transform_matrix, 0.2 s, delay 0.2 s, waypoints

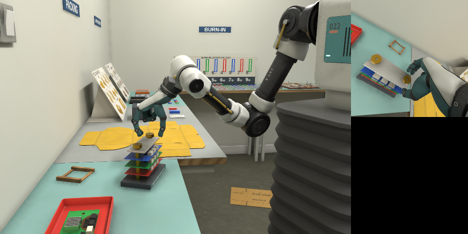R 429 -365 929, 0 0 -100, 79 -62 0, 50, tips 15 14 124, 24 79 125, 7 79 125, -10 40 65, -22 39 59. Base. Camera 757 500 1190, -42 -88 -22, -90 43 0
matrix: 0.615 0.788 -0.004 0.429 0.788 -0.615 0.000 -0.365 -0.002 -0.003 -1.000 0.929; gripper: 0.050; thumb: 0.015 0.014 0.124; index: 0.024 0.079 0.125; middle: 0.007 0.079 0.125; ring: -0.010 0.040 0.065; little: -0.022 0.039 0.059
base: 0.000 0.000 0.000

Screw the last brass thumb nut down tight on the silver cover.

matrix: 0.615 0.788 -0.004 0.430 0.788 -0.615 -0.001 -0.365 -0.003 -0.002 -1.000 0.979; index: 0.024 0.080 0.125; ring: -0.010 0.040 0.066; little: -0.021 0.039 0.059
